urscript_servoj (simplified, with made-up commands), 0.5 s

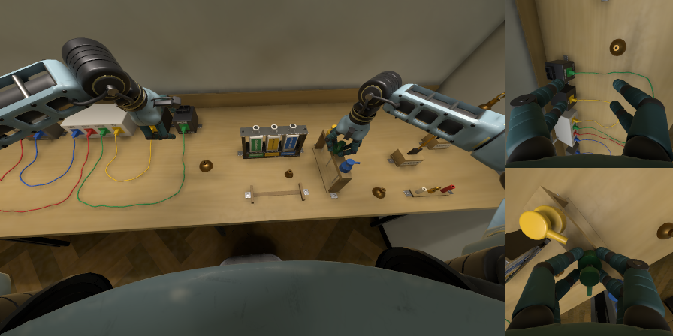R joints 80 68 -85 102 -95 86 -15, 468 -332 138, 0 0 -100, -65 -76 0, 16, tips 19 -15 131, 19 17 131, -19 16 131, -19 -19 131. L joints 93 61 -85 117 -106 82 -124, 513 221 250, 43 -1 -90, -90 1 -43, 66, tips 19 41 131, 19 -42 131, -19 -42 131, -19 41 131. Torso joints 734. Base. Camera 122 -6 600, 53 -4 -85, -7 -100 0
right: servoj([1.3963, 1.1831, -1.4922, 1.7782, -1.6535, 1.4980, -0.2705])
right: rq_move(218)
right: set_thumb([0.019, -0.015, 0.131])
right: set_index([0.019, 0.017, 0.131])
right: set_middle([-0.019, 0.016, 0.131])
right: set_ring([-0.019, -0.019, 0.131])
left: servoj([1.6316, 1.0633, -1.4842, 2.0504, -1.8433, 1.4270, -2.1576])
left: rq_move(104)
left: set_thumb([0.019, 0.041, 0.131])
left: set_index([0.019, -0.042, 0.131])
left: set_middle([-0.019, -0.042, 0.131])
left: set_ring([-0.019, 0.041, 0.131])
set_torso([0.734])
set_base([0.000, 0.000, 0.0000])

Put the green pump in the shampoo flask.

right: servoj([1.5010, 1.1868, -1.4124, 1.7849, -1.5778, 1.6620, -0.2699])
right: rq_move(247)
right: set_thumb([0.019, -0.008, 0.129])
right: set_index([0.019, 0.008, 0.128])
right: set_middle([-0.019, 0.007, 0.128])
right: set_ring([-0.019, -0.011, 0.129])
left: rq_move(105)
left: set_thumb([0.019, 0.042, 0.132])
left: set_middle([-0.019, -0.041, 0.131])
